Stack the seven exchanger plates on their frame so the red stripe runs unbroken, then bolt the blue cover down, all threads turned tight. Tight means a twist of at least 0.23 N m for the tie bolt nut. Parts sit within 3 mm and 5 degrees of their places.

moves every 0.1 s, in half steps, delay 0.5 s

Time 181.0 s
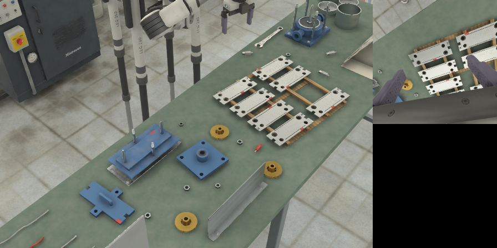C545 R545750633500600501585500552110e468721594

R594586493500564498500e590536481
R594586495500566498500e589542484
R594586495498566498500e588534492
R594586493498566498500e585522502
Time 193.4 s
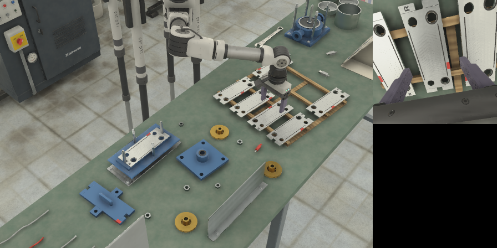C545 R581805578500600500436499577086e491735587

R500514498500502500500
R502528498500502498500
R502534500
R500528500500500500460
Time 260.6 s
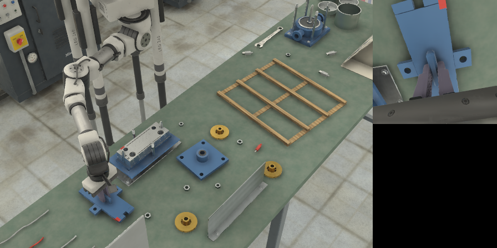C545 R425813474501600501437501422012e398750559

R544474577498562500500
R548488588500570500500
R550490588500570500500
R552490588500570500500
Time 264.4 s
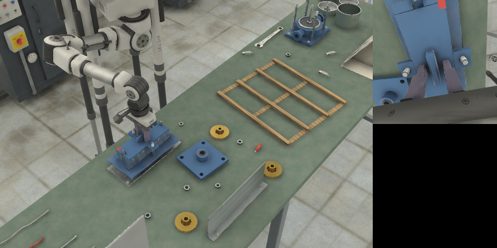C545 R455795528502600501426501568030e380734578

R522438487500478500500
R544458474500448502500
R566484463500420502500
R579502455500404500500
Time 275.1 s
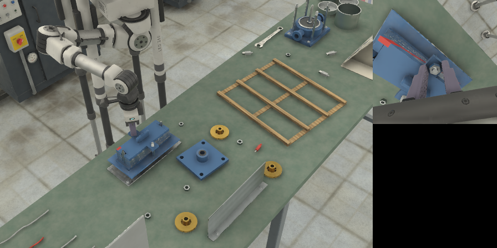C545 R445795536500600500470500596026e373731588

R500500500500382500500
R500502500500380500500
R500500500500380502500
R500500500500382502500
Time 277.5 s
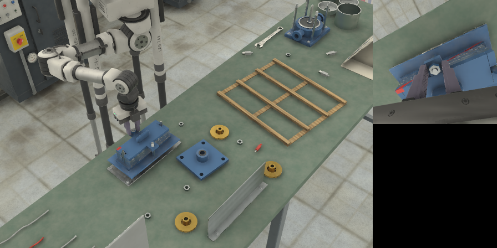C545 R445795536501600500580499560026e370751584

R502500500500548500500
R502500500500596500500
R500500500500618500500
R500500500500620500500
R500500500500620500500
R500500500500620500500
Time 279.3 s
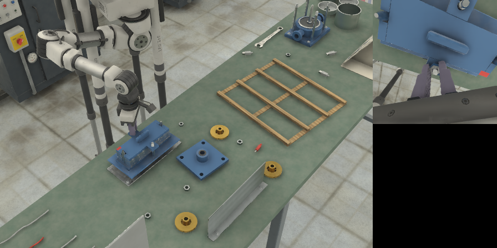C545 R446795536501600500475501403016e372733587

R498500502500620500500e500500500
R500500502500620500500e500500500
R500500502500620500500e500504498
R500500502500620500500e498506500
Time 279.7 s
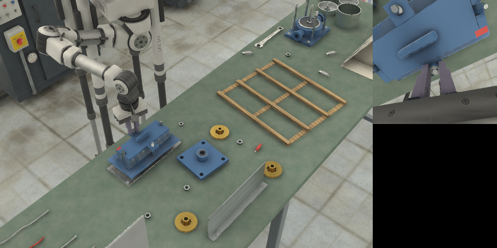C545 R446795535501600500410501457016e373730588

R500500502500620500500
R500500502500612500510e498504500
R500500502500572500500e494518497
hold
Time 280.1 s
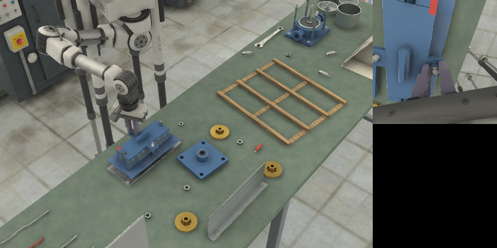C545 R446795535501600500409501542016e373730588

R502500500500504500500
R502498500500492500500
R500500500500452500500
R500500500500408500500
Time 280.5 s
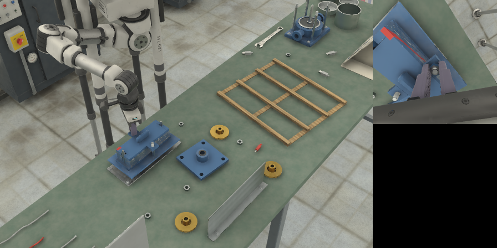C545 R445795536500600500472500596016e373730588

R500500500500386500500
R500500500500382500500e493542491
R500500500500380500500
R500502500502380500500
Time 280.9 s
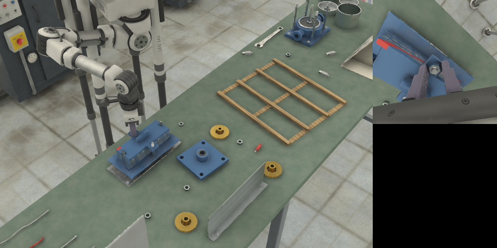C545 R446795536500600500482500598026e372732588

R500502500500380500500
R500500500500382500500
R500500500500382500500e499530494
R500500500500380500500
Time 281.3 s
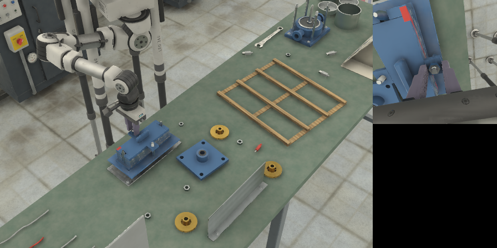C545 R445795536501600500420501560026e371738586

R500500500500380500500
R500500500500382500500
R500500500500382500500e502498498
R500500500500380500500
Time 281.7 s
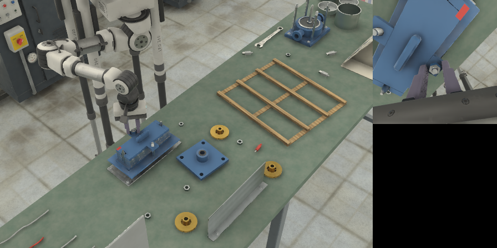C545 R445795536501600500403501477026e370745585

R500500500500380502500
R500502500500380500500
R500500500500380500500e502484502
R500500500502382500500
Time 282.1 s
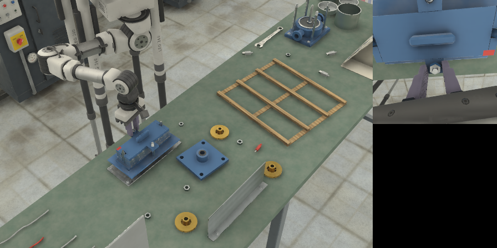C545 R445795536501600500454501411026e370750584

R500498500500382500500
R500500500500380500500
R500500500500380500500e499484504
R502500500500380500500
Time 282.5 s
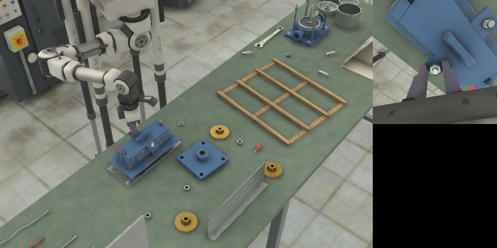C545 R445795536501600500538500408026e370752583

R500500500500382500500
R500502500500388500474
R500500500500426502500
R500500500500466502500
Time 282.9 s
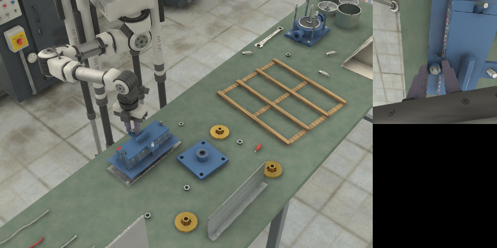C545 R445795536501600500595499469026e370752584

R500500500500490500500
hold
hold
hold
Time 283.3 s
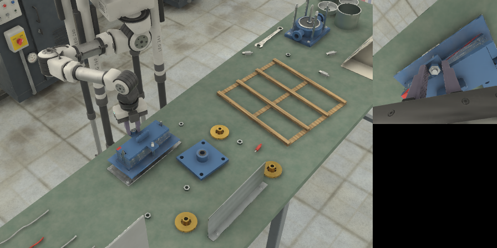C545 R446795536501600500586499551026e370752584

hold
hold
R500500500500548500500
R500500500500596500500
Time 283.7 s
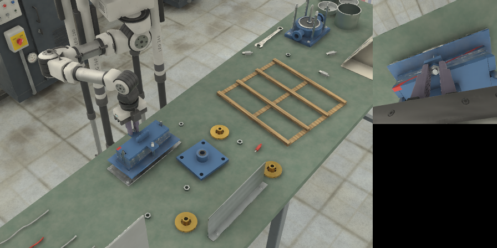C545 R445795536501600500577500564016e371752583

R500500500500618500500
R500500500500618500500
R500500500500618500500
R500500500500620500500e501468506
R500500500500620500500
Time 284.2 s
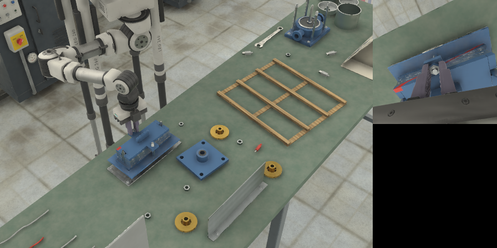C545 R445795536501600500584500554016e371752583

R500500500498620500500
R500500500498618500500
R498500500498618500500
R498500500498620500500
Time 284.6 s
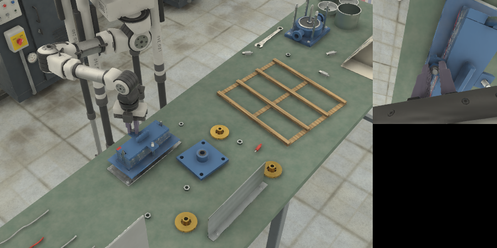C545 R446795536501600500596500472016e371747584

R498500500498620500500e507458511
R498500500498618500500
R498500502498618500500
R498500502500620500500e502492502
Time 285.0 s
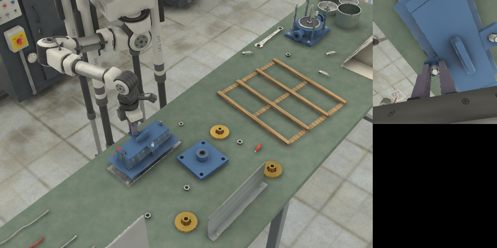C545 R446795536501600501540500408016e371740586

R498500502500620500500
R498500502500620500500e502498500
R498500502500620500500e500504500
R500500502500618500500e500500500
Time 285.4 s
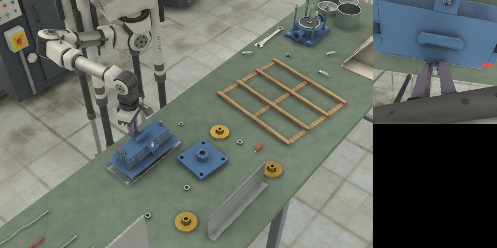C545 R446795536501600501456501410016e372733588

R500500502500618500500e498506498
R500500502500620500500
R500500502500620500500e500500500
R500500502500618500500e498506500
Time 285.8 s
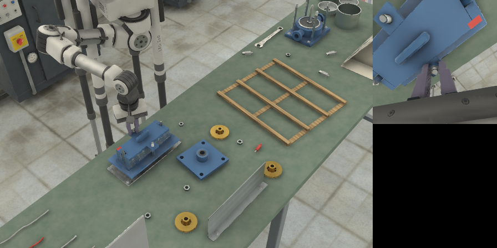C545 R446796536501600500403501476016e373730588

R500500502500612500511
R500500502500574500500
R500500500500534500500
hold
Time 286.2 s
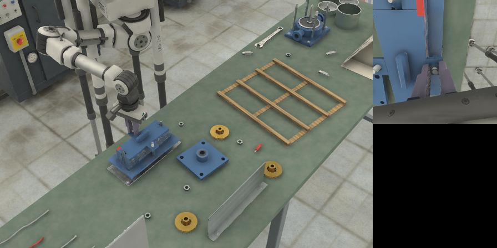C545 R446796536501600500419501558016e373730588

R500500500500502500500
hold
hold
hold
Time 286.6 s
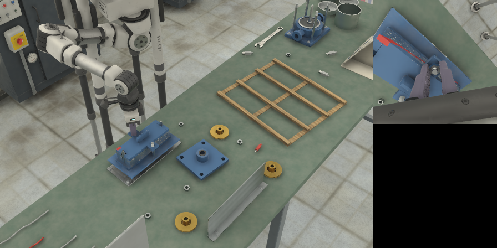C545 R446796536501600500479500598026e373728589

hold
R500482500e494514499
R500462500500498500503e492522497
R506444503500494500500e498508498
R513438510500482500500
R525454520500450500500
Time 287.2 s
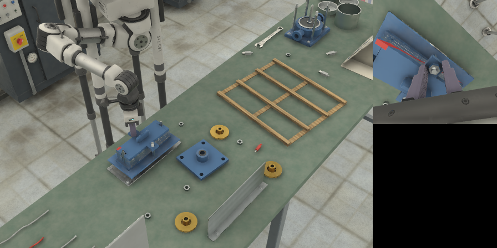C545 R446796536501600500483500599027e373728589

R536478527500420500500
R544494533502406500500
R546500535502404500500e515530466
R548502535500402500500e515534464
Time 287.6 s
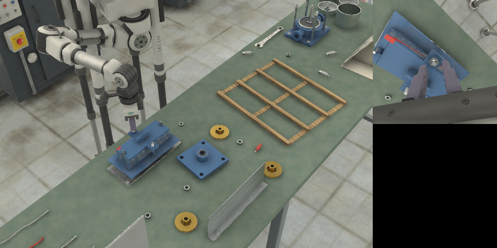C545 R446787536501600500480500598028e373730588

R548502535500402500500e517532464
R546506535500402500500e521530465
R546512535500402500500e523534463
R548520535500404500500
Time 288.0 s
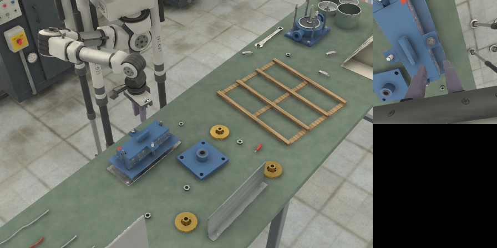C545 R454782542500600501430500572030e374731585

R549526537500404500500
R549534537500402500500e535516467
R547540537500402500500e532504472
R545544537500404500500
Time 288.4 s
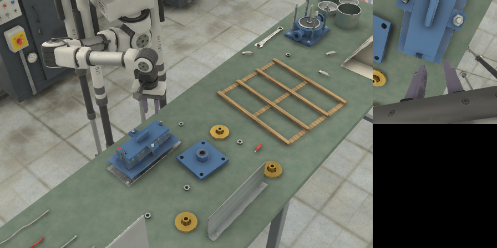C545 R464783550500600500400500508030e378738578

R545544537502404500500
R544546533500402500500
R540550530500406500500
R531558525500430500500
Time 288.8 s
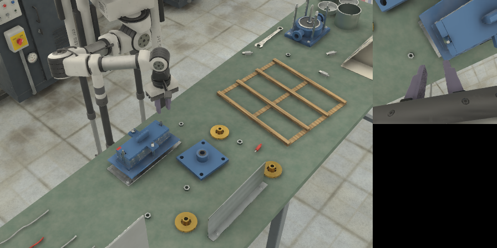C545 R474789557500600500420500441030e385744570

R523562520500458500500
R514556512500480500500
R505542505
R502522500
